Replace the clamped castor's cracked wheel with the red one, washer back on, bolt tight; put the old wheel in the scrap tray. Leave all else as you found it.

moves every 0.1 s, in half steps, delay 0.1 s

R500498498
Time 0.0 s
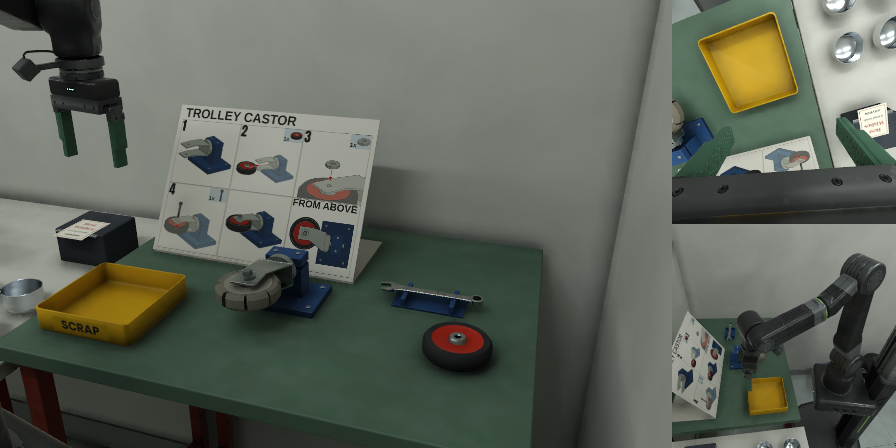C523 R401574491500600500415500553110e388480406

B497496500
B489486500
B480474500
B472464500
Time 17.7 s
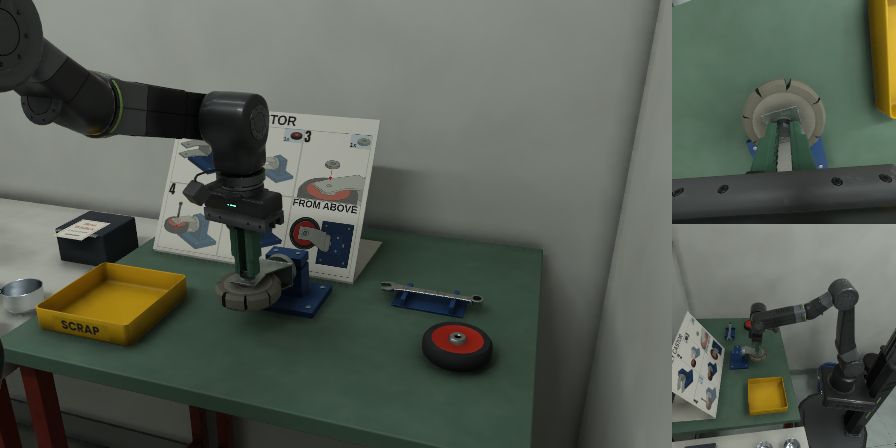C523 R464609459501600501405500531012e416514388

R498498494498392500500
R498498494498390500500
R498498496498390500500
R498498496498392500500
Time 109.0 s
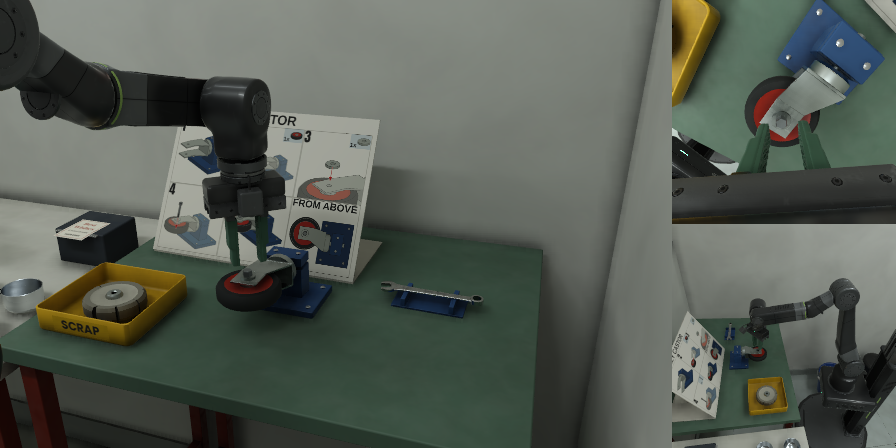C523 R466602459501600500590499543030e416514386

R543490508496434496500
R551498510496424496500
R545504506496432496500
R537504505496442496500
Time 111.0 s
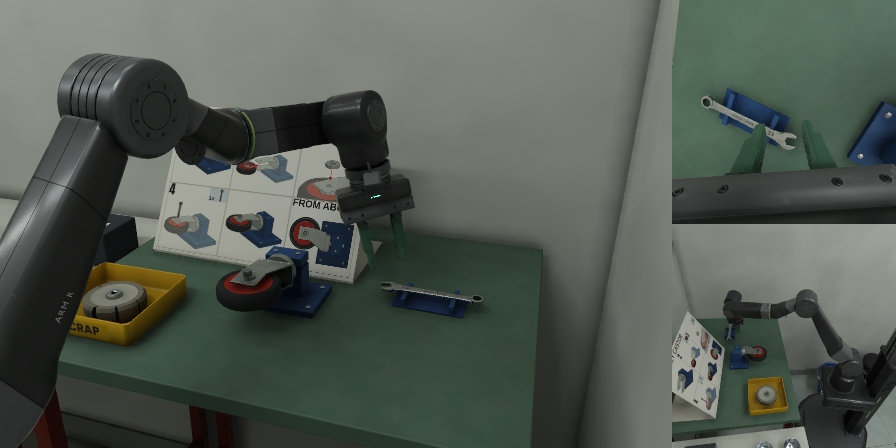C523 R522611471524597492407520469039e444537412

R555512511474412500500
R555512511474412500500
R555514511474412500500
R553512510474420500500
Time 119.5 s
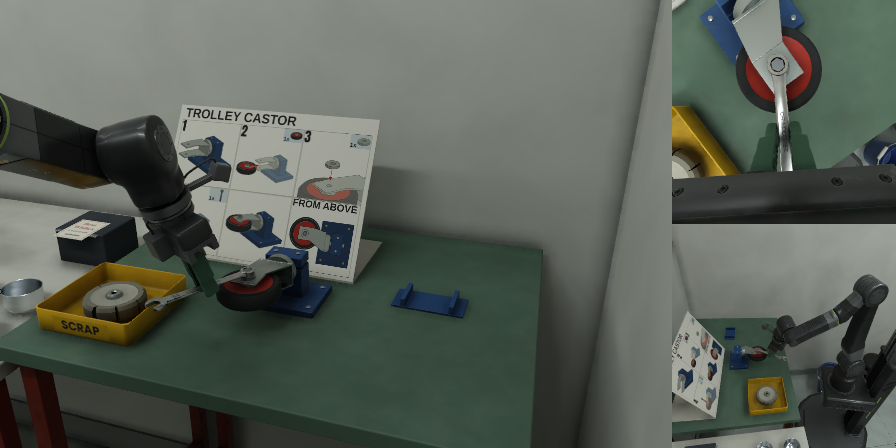C523 R451611449528595516559496419013e404508367

R487500517500536502500
R490500519500536502500
R490500519500538502500
R492498521500538502500
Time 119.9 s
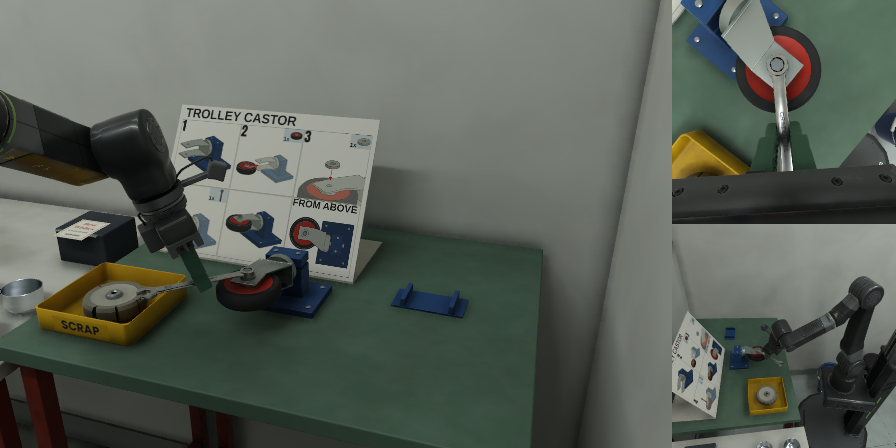C523 R448611453531595508535496406013e404509373

R492498523500538502500
R494498523502538502500
R496498522502538502500
R498498524502538502500
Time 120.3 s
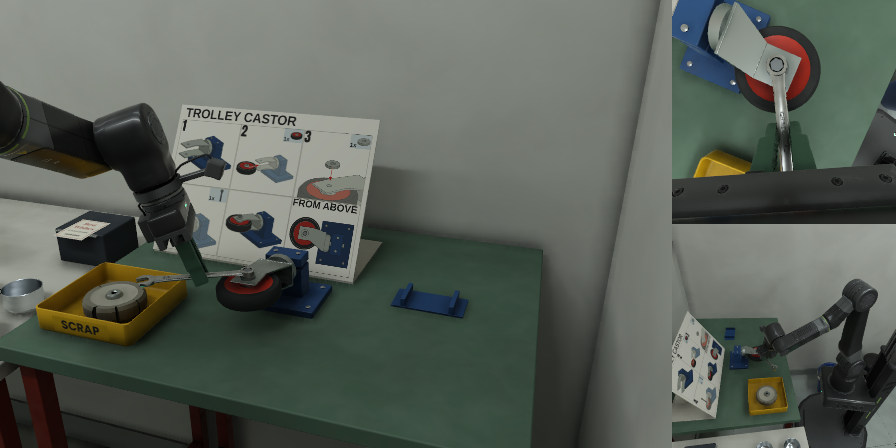C523 R447611457532595499509496400013e404511381

R498498524502540502500
R500498526502540502500
R502498526502540502500
R504498526502540502500
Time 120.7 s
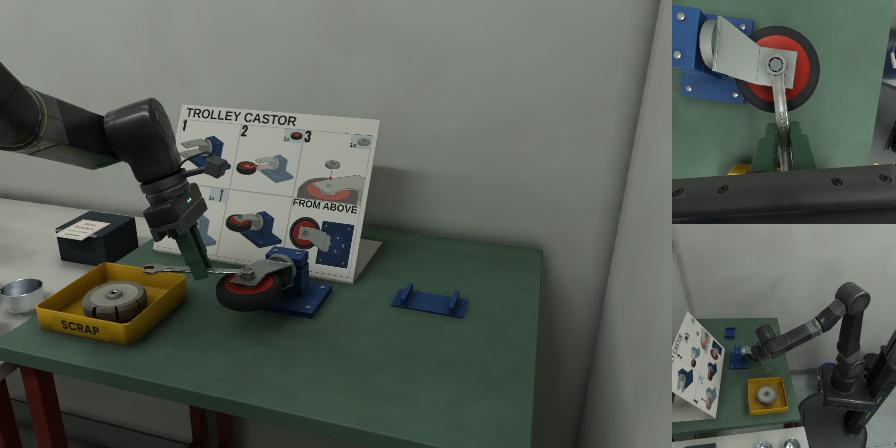C523 R447611461530595491481496402013e405514389

R506498526502540502500
R508498525502540502500
R510498527504540500500
R512498527504542500500
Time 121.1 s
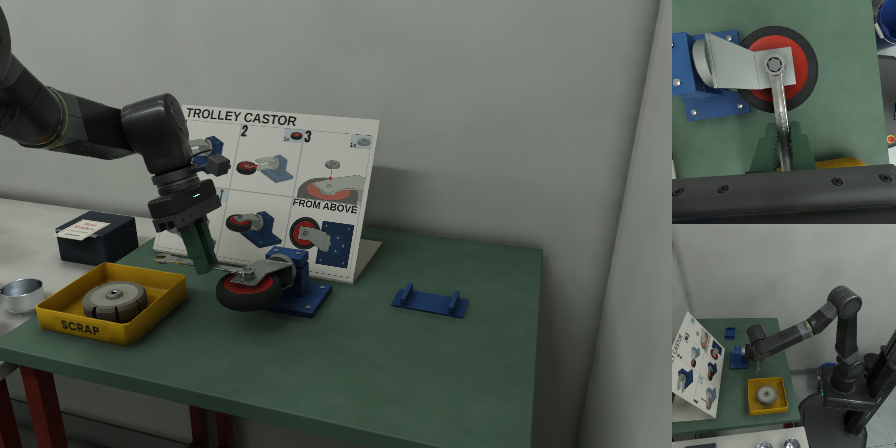C523 R449611465526595483455496411013e406517396

R514498527504542500500
R516498525504540500500
R518498525504540500500
R522498526504542500500
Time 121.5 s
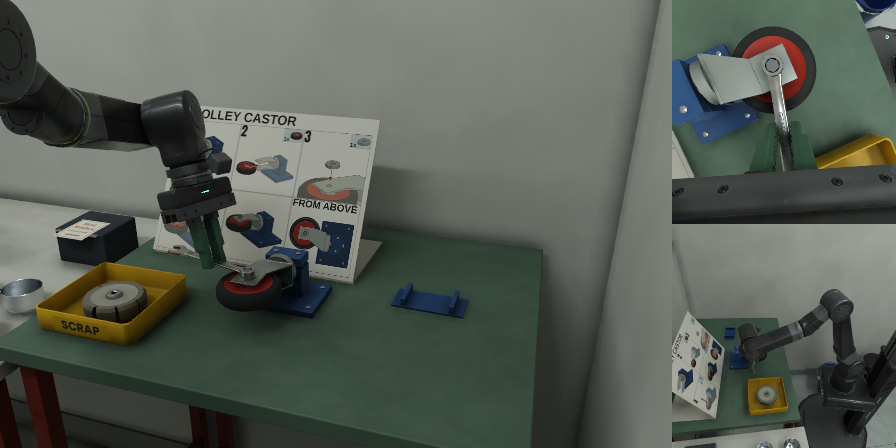C523 R451611469521595476433496426014e409521403

R522498524504540500500
R518498519504526498500
R513498513
hold
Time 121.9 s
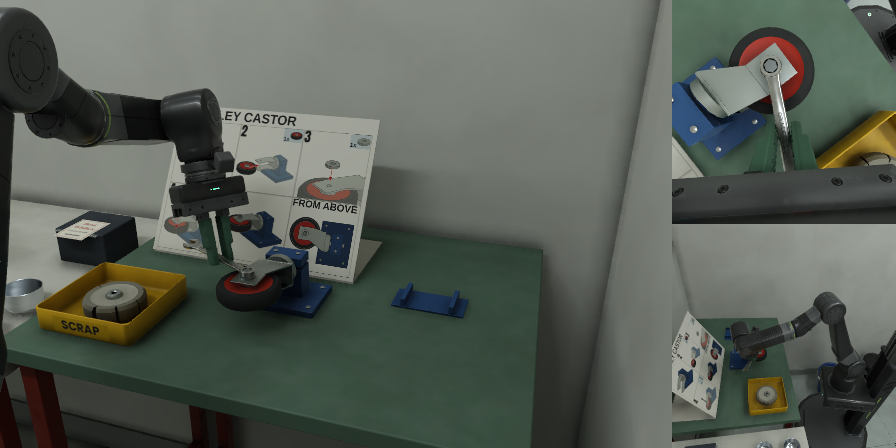C523 R452611471516595472421495438014e411523407

R511498511
R511498511506502498500
R507498507506496498500
R504498504504488498500
R500498500502484500500
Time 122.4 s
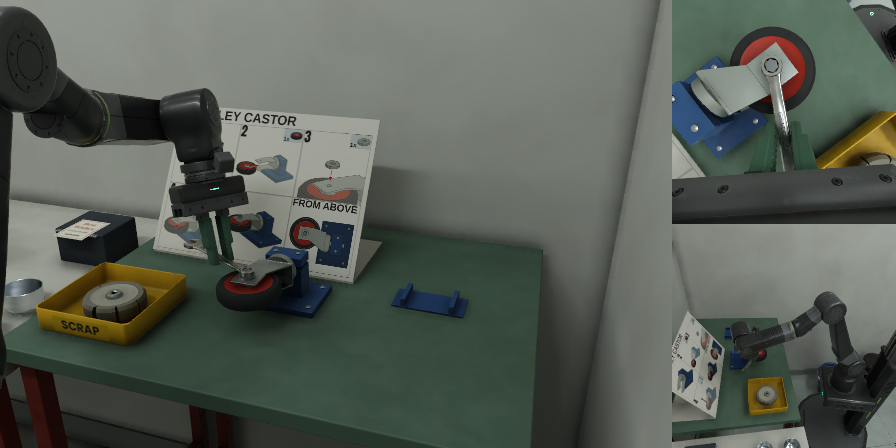C523 R452611471518595474424496435014e411523406

R498498496502484500500
R498498494502488500500
hold
R500496498
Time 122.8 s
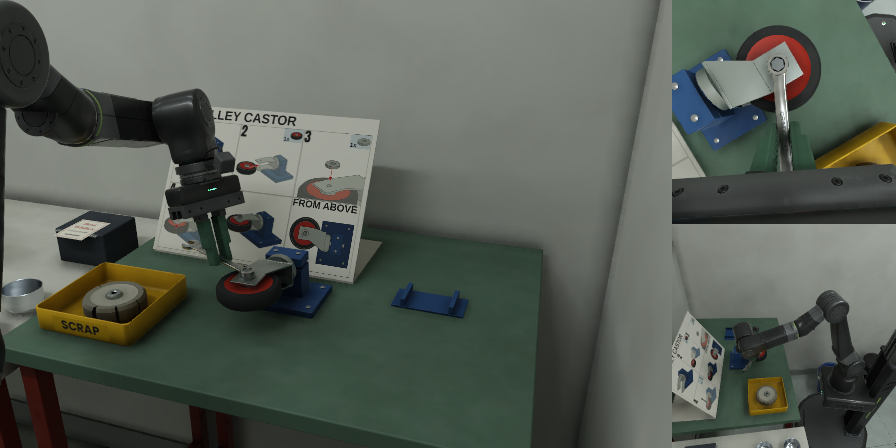C523 R452611470520595477430497428013e410521404

R502492498
R502488498
R500488498
R500486498
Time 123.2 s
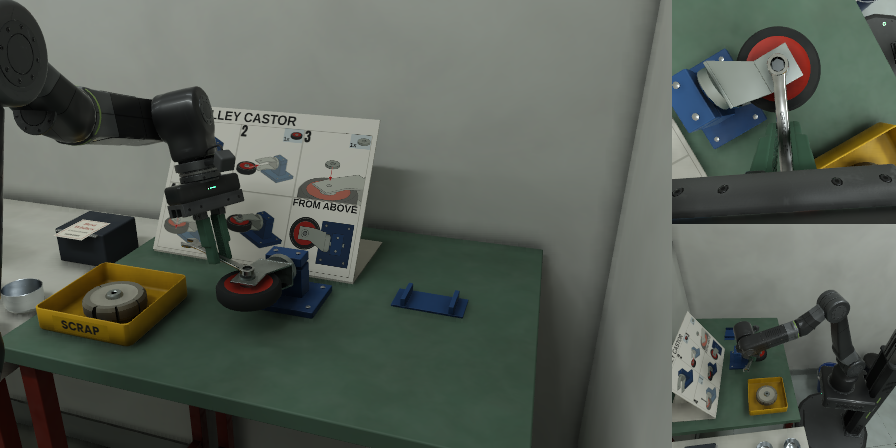C523 R452609470520595477430497428012e410521403

R500486498
hold
R500496498
hold
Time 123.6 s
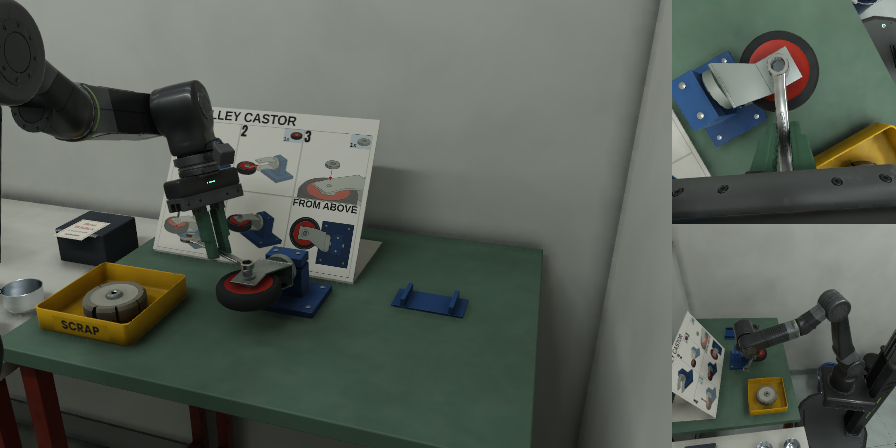C523 R452607470520595477431497428012e409521403

hold
R516476499500496500500
R538458501500490502500
R568464500502486502500
R595482502502486500500
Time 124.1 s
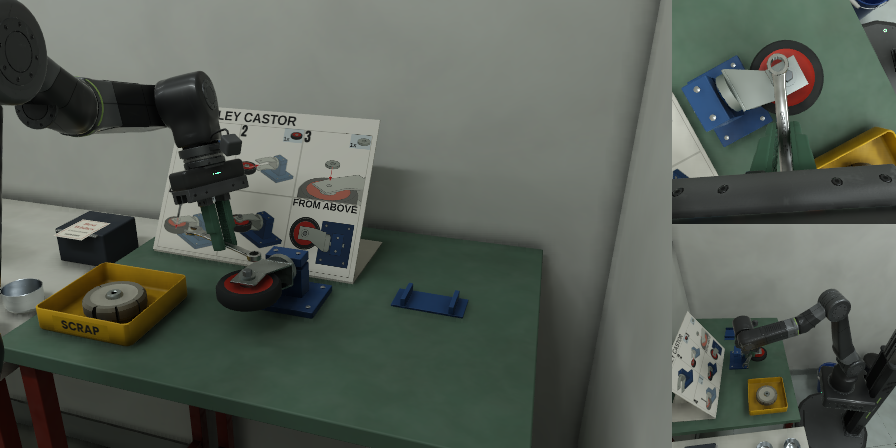C523 R458602471521595478434497425012e412521402

R609492505500488500500
R611494505500488500500
R611494503502486500500
R609498503502486498500
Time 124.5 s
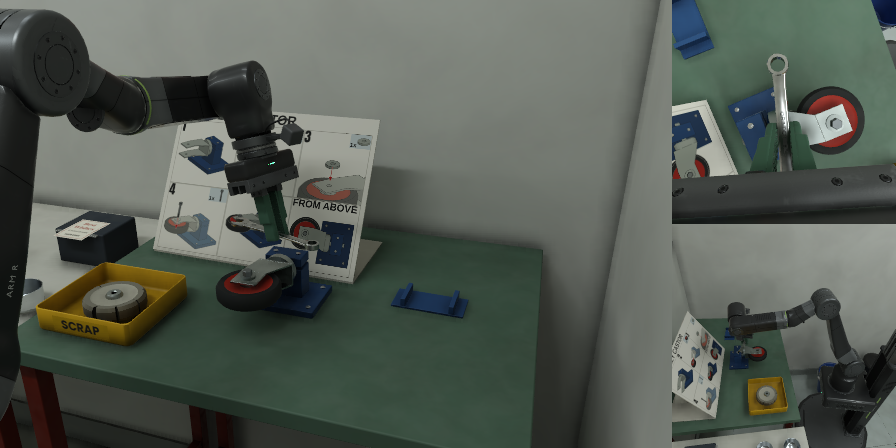C523 R481600472522596480442496419012e423526407

R607506505500488498500
R607512505500488500500
R605520505502486500500
R603524506502486498500
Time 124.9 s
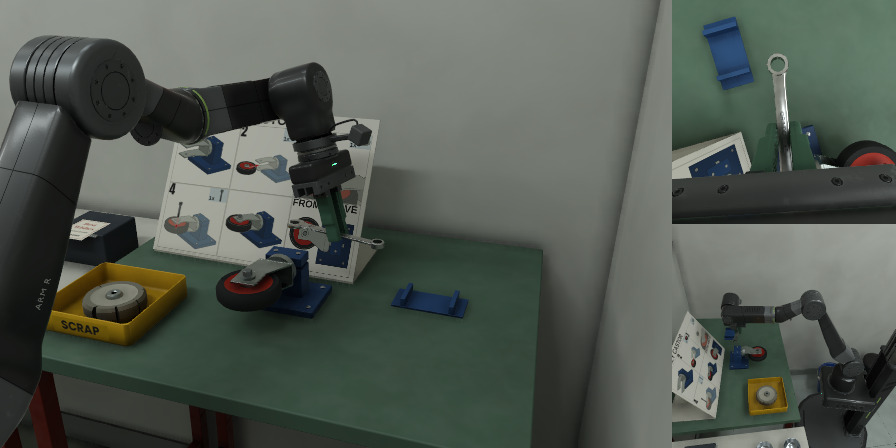C523 R505602473523596483450496413012e436534413

R601530506500488498500
R599534506500488498500
R595540506502488500500
R585542505502488500500
